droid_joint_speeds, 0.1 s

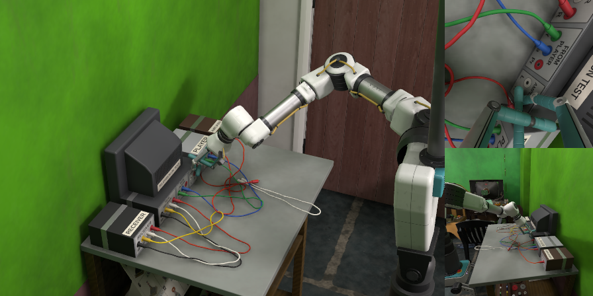R joints 101 39 -120 95 58 -50 74, 785 -206 49, 53 0 -85, 85 -1 53, 39, tips 0 53 154, -8 3 193, 13 -8 189. Torso joints 292. Base. Camera -83 1517 1454, 34 -76 -56, -92 -40 -1

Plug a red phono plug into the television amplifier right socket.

[-0.01, 0.17, 0.00, 0.30, -0.21, -0.09, 0.18, 0.76, 0.000, 0.000, 0.000, 0.000, 0.000, 0.000, 0.000, 0.000, 0.000, 0.000, 0.000, 0.000, 0.00]
